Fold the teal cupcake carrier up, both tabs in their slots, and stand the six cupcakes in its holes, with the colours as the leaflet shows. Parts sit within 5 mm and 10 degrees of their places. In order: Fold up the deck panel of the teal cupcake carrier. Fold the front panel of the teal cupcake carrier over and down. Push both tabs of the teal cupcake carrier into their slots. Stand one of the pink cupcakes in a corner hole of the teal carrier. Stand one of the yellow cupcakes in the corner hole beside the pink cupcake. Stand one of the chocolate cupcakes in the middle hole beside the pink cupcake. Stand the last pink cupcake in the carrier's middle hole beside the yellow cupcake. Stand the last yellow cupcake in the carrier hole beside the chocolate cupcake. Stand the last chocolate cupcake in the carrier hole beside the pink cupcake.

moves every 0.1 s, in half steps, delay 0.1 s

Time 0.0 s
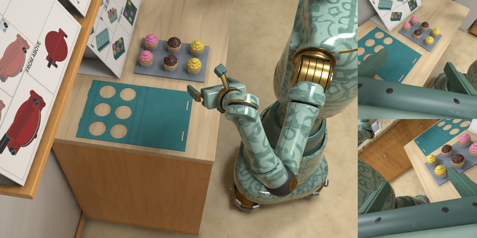C558 R552766560474546415412524540110e620787622 L530753437472559576595508529110e579781374

hold
B500502501
B501509502
L500500498 B502518505
B502526507
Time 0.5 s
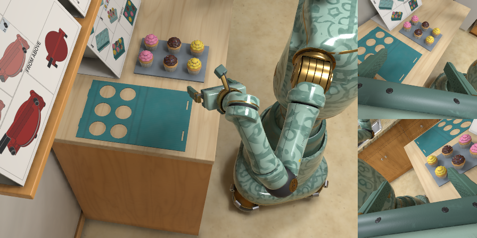C558 R550766556475546415411524539110e617787618 L529753433471559575595509530110e578781370

R499498494 B502534509
B503542511
B504548513
B504552515
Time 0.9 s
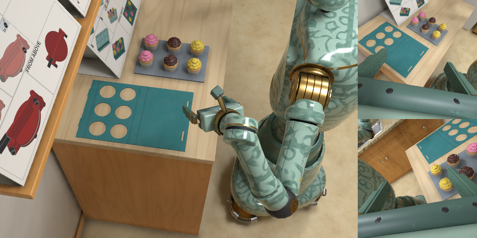C558 R543766540477546414410524537110e610787607 L526753416469559575594508532110e577781358

B504556516
B504558516
B504560516
B504558516
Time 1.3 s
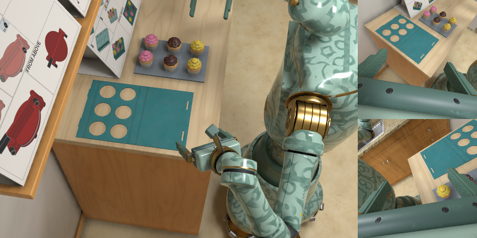C558 R533766513481546413409524533110e597787583 L521753388466559573593508537110e575781333

B504555515
B503551514
B503546513
B503540511
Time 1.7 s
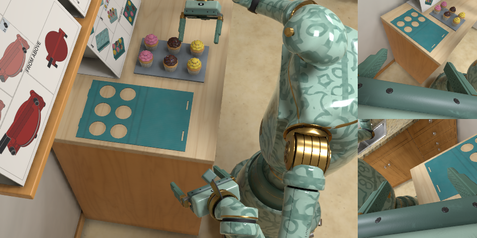C558 R523766483486546413407524528110e582787554 L517753358462559571591508541110e574781303

B503533509
B502525507
B501516504
B500507502
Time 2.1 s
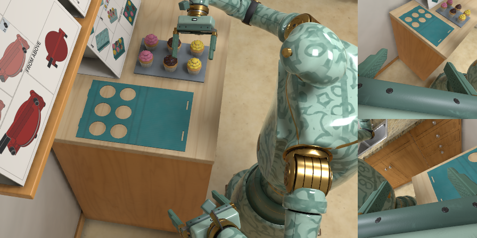C558 R519766470487547412407524526110e577787542 L516753345461559571590508543110e574781291

hold
hold
hold
hold
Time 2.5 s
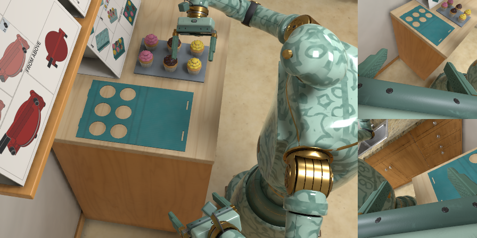C558 R519766470488546412406524526110e576787542 L516753345461559570590508543110e574781291

hold
hold
E499500
E484496
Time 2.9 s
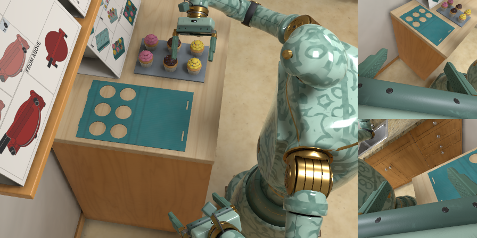C558 R519766470488546412406524526110e576787542 L516753345461559570590508543110e574781291

E456489
E422481
E395474
E383472
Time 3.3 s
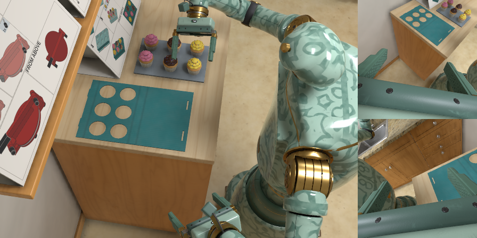C558 R519766470488546412406524526110e576787542 L516753345461559570590508543110e574781291

E392474
E418480
hold
hold
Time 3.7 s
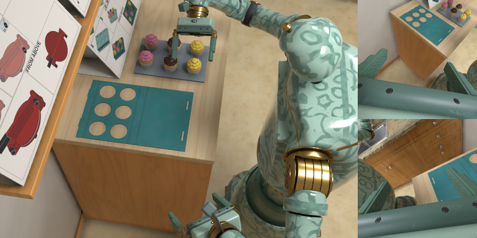C558 R519766470488546412406524526110e576787542 L516753345461559570590508543110e574781291

hold
hold
hold
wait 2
R480518493505512496460 L481512529515488466460
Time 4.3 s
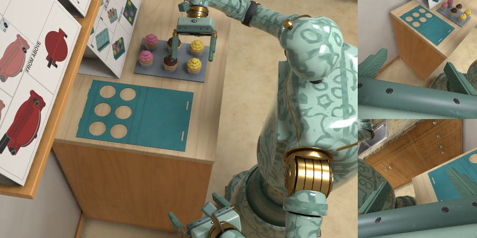C558 R519766470488546412406524526110e576787542 L516753345461559570590508543110e574781291

R460538485512526491460 L460526558528474434460
R451548483515532490460 L449530569533470419460
R452546482515532490470 L449528569535468418470e452482508
R453546484514532491500 L452526570535468418500e445500519
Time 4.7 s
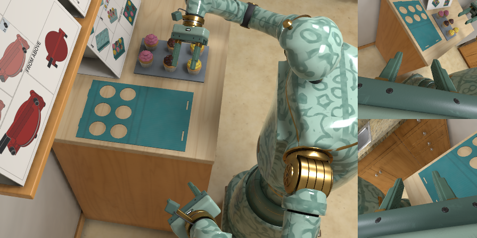C558 R511774467476554420414527544041e575788541 L507758357476560577573459555042e568776290

R453546484514532491500 L452526570536468420500e440522534
R451546484515532490500 L448526571535468418500e439540547
R453546484515532490500 L447524569535468418500e442552556
R454546486516532492500 L446524572535466418500
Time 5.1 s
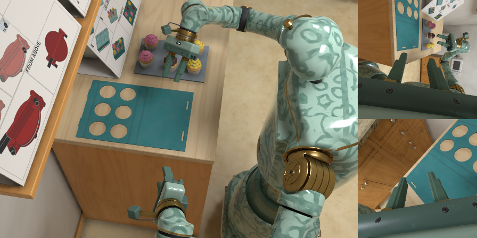C558 R500784463464564433429527565040e570789537 L497764371491549587521416550040e555779297

R456546485516532492500 L446524572535468418500
R454544486514532491500 L445524570534468416500
R454546486514532491500 L447524567530470416500
R456546485515532490500 L451524562518478414500e461530566
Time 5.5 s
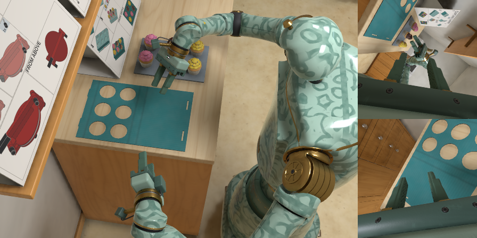C558 R490794460455574449448525582040e563789532 L485769386494531595457413525040e545791310

R456544485515534490500e457484471 L456524559510486408500
R456544487515534490500e457470476 L458524559505492406500
R456544487516532492500e454464475 L459522556505494406500
R458544486514532492500e452462469 L459522556505494406500
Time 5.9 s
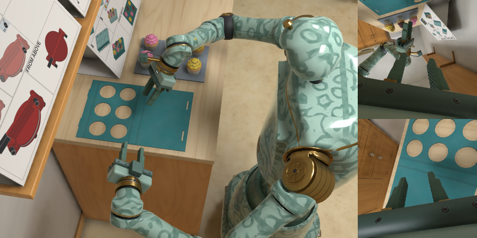C558 R481803456452582469470518594040e554786525 L475774398504525597410459514040e536794324

R458546486514532491500e450462464 L459522556505492406500
R456544487515532490500e451460455 L458520557503492407500
R459542488515532490500e452460448 L457520555503494407500
R463536488514530491500e458466445 L459520554505494406500
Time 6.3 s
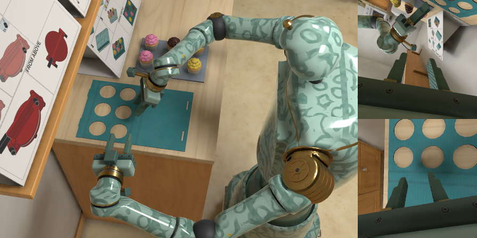C558 R471813453453588489494509599040e544778517 L466778410513515598404526509040e527792337

R468534489512526493500e465472447 L459520554504492409500
R473526491509520495500e471476453 L462518551503494418500
R480518493507516495500e479478461 L467514543503494430500
R492510495e486486475 L480508525501496459500
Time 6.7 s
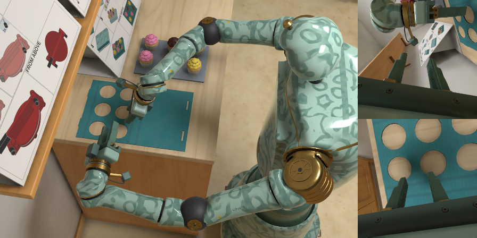C558 R465820451458590504512501599040e536772506 L457783421516502599439579508040e520787352

R497502499503504501500 L493502509
L501500502499498498500
R502498499500500500500
hold
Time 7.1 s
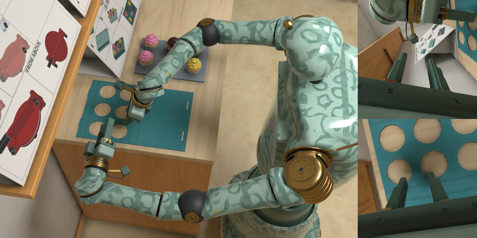C558 R464821450458590506515500599040e534770503 L455783423514500599449586507040e519785356

hold
hold
L501498497
L501496497
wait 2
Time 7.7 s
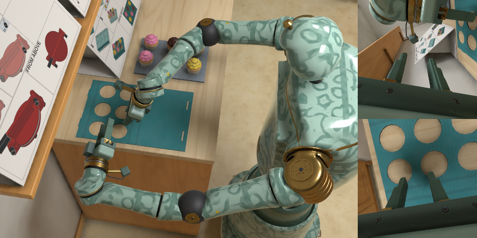C558 R464821450458591506514500599040e534770503 L455783423514500599449586507040e519785356

hold
R482512503499500492500e490490480
R462526506497502486500e484482459
R465528505498502490500e488486462
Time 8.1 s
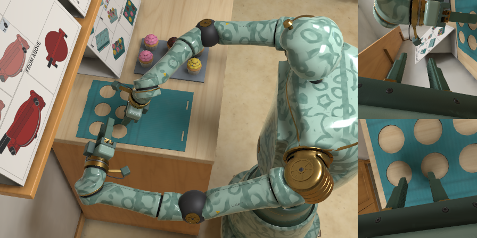C558 R460824451463593506515500599040e532768498 L455783423514500599449586507040e519785356

R480526503e495500476
R492520501
R496514500
hold
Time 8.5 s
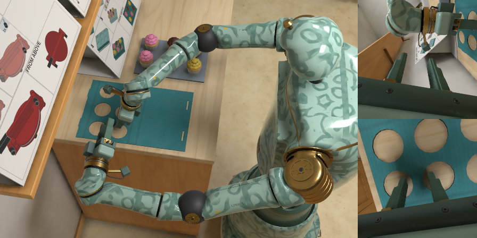C558 R457829451465593506515500599040e532769495 L455783423514500599449586507040e519785356

R500504500500500500478
hold
hold
hold
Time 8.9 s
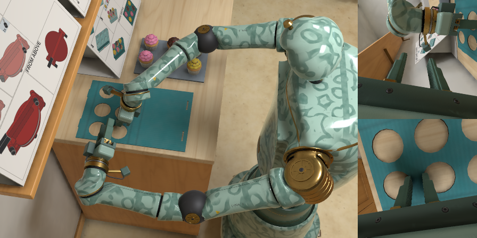C558 R457829451465593506515500599021e532769494 L455783423514500599449586507040e519785356

hold
R500502504500500500497
hold
hold
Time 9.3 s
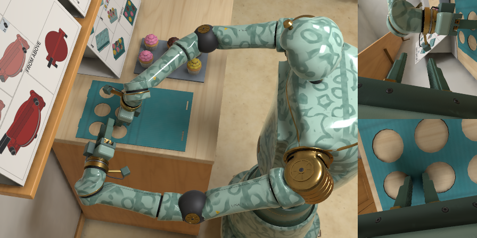C558 R457829451465593505515500599021e532769495 L455783423514500599449586507040e519785356

hold
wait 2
R504494500501500504500 L500494500
R511484500503500507500e501486519 L500490500
R516472498502500512500e501472530 L502486499
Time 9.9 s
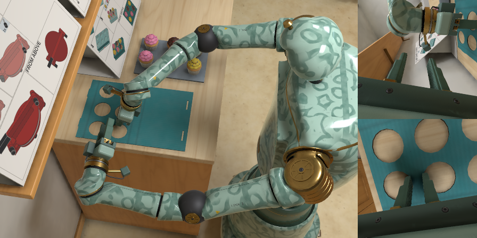C558 R457828451464593505515500599021e532769495 L455783423514500599449586507040e519785356

R524462495501500515500e501464536 L504486499
R532454494503500518500e503454542 L502488499
R538448494505500524500e502440540 L500488500500502500500
R547442493504500526500e504430533 L503486501
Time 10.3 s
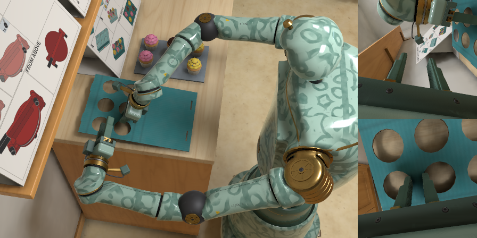C558 R461821450453588507515500599021e532762503 L455780423514500599449586507040e519784355

R552438491504500526500e505422524 L503486501
R554438490504500526500e504418509
R557442491506500526500e503416497
R557446491506502526500e504414481
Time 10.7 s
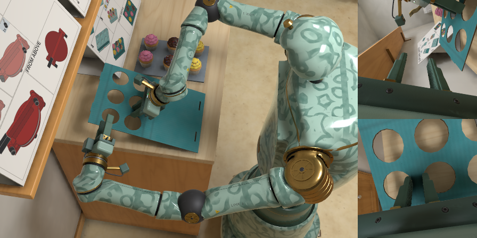C558 R472809449436576509514501599021e533746509 L455778423515500599449586508040e518783356

R552450491505502524500e504426477
R542460493505500518500e504444477
R530474495504500511500e503450475
R516484498503500507500e503464480
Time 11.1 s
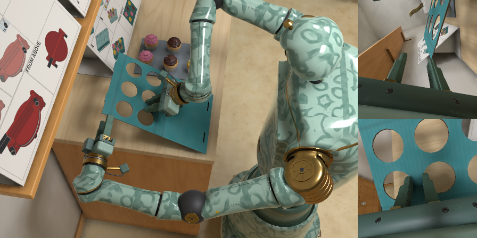C558 R483799447424564511515500599021e534731505 L455778423515500599449586508040e518783356

hold
R502498499
hold
L501500504500500500490
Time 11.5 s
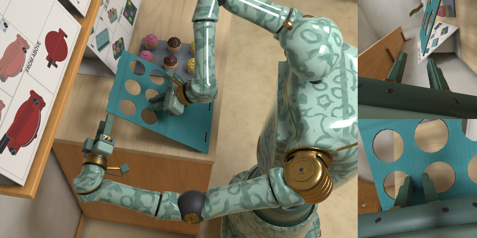C558 R485797447422561512515500599021e535726503 L455778423515500599449586508040e518784355

L503506520
L505514541500500500492
L507516551
L505512547
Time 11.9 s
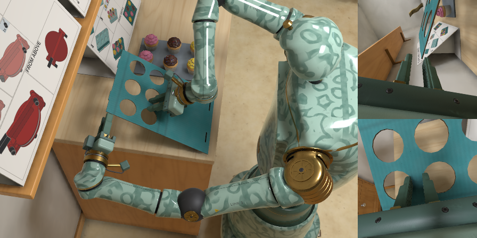C558 R485797447422561512515500599021e535726503 L455780427515500599449586508022e518784358

L505506535
L502500523
L502498510
hold
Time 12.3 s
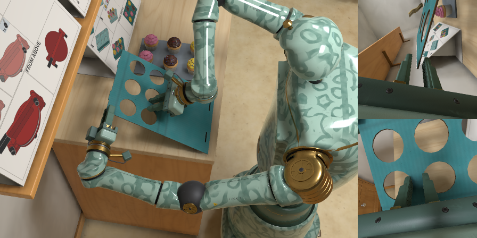C558 R485797447422561512515500599021e535726503 L456782435515500599449586508022e518784363

hold
L502498499500500500478
hold
hold
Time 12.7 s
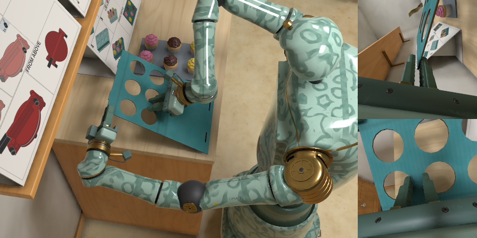C558 R485797447422561512515500599021e535726503 L456781436515500599449586508002e518784363

hold
hold
hold
R502498499500500500519
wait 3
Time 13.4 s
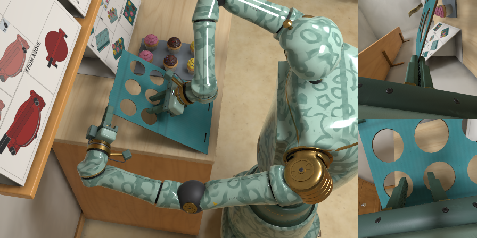C558 R485797447422561512515500599040e535726503 L456781436515500599449586508002e518784363

R510496498502496499460 L500498500503500518500
R530490495507486495500 L502494499508500548500
R546494491514468492500 L504492500512500577500
R551510489525448486500 L506490500514498593500
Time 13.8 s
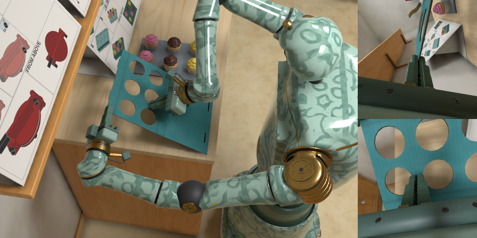C558 R488796446422562509510497599000e535725503 L456781436515500599436576510002e518784363

R551524489531436482500e518482530 L506490500516498603500
R553530488533430481500e518482525 L506490498517500611500
R551532489533428481500e517482523 L506490500516500616500
R547536493533428481500e515484518 L506490500517500618500
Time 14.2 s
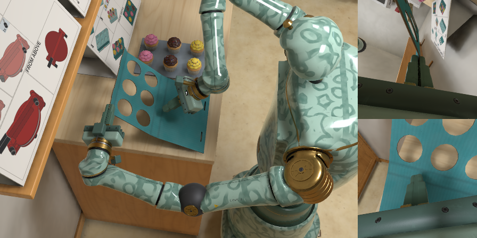C558 R499800444430570492466477591000e539721509 L457779436515500599402513514002e519785361

R541538495533430481500e511478502 L504490500516500616500
R539540496531430482500e506490500 L504490499516500609500
R537542497533430481500e499506503 L504490499515500601500
R536544499533430481500e493512498 L504490499513500591500
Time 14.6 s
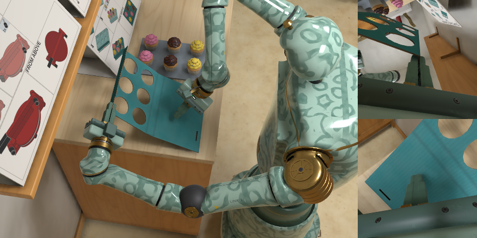C558 R508809443448583479423465553000e541717510 L458777436515500599425434511002e519786360

R530534499524446484500e493510492 L504494499510500565500
R515516499512472493500e496504495 L504496499504500533500
Re499502503 L502498499502500510500
hold
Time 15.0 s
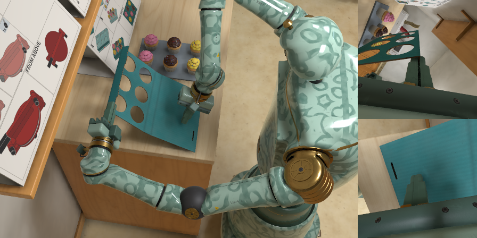C558 R513816443465591479407467514000e540719510 L459776435515500599464407505002e519786359

hold
hold
R492518501 L503500501
R482534505e488538507 L504502500
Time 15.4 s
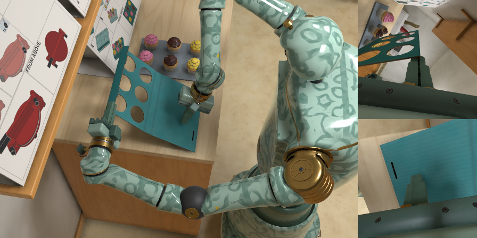C558 R513816443464591479407467514000e539721510 L459776435515500599464407505002e519786359

R482538505e485546512 L506514500499500498500
R486530503e491538510 L507526497
R490530502502500499500 L514534497499500498500
R493534503 L520542497499500496500
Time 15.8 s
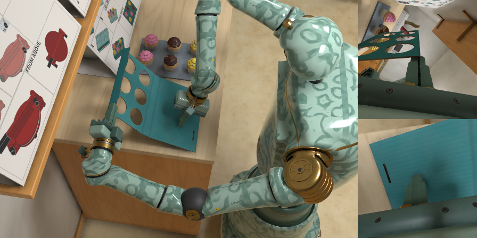C558 R510823443464591479407467514000e538727511 L460779435515500599463407506002e520788359

R496530501 L525540497500500496500
R501526502 L531532497e527532492
R503518501 L555504492500502506500e542544480
L583476488501500515500
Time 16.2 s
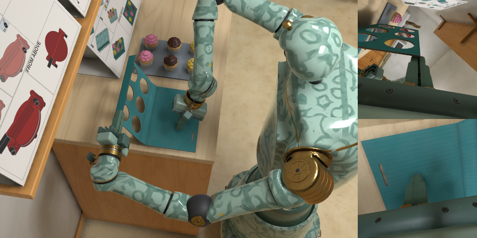C558 R508828444465591479407467514000e536732510 L465787434514500599460409506002e525796357

L595474485503502520500
L591482485505504524500
L581492488506504528500
L573500489506504532500
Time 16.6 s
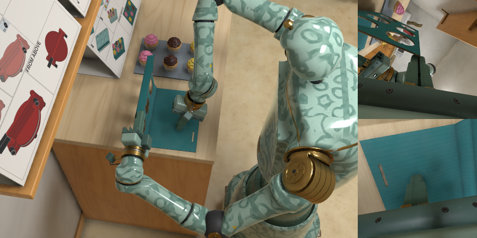C558 R509829443465591479407467514000e536733510 L483784432513501599473404504002e538808349

L557506491507506534500
L538508494505506536500
L518512495505506535500
L506518498505504530500
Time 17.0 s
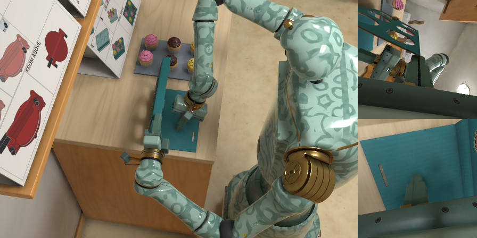C558 R509829443465591479407467514000e536732510 L494785430513500599497400501002e546813344

L497522499504504526500
L491530499503504525500
L487538501500502522500e500502506
L485544501498502518500
